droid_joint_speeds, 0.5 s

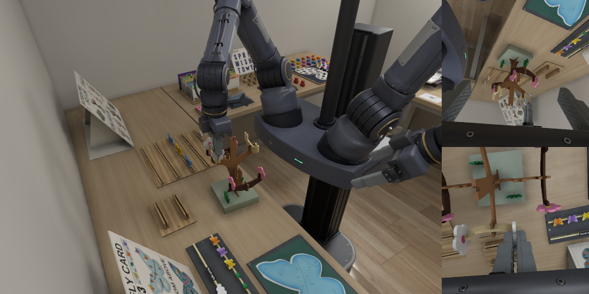R joints -25 37 5 92 -22 62 54, 453 -18 242, 0 2 -100, 22 98 2, 4. L joints -8 -7 -52 112 18 80 -125, 283 329 313, 18 -66 -73, 97 26 0, 110. Torso joints 579. Base. Camera 816 547 731, -45 -68 -58, -82 57 -4

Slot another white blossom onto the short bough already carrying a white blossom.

[-0.01, 0.02, -0.01, -0.01, -0.01, 0.01, 0.01, 1.00, 0.00, 0.00, 0.00, 0.00, 0.00, 0.00, 0.00, 0.00, 0.000, 0.000, 0.000, 0.000]
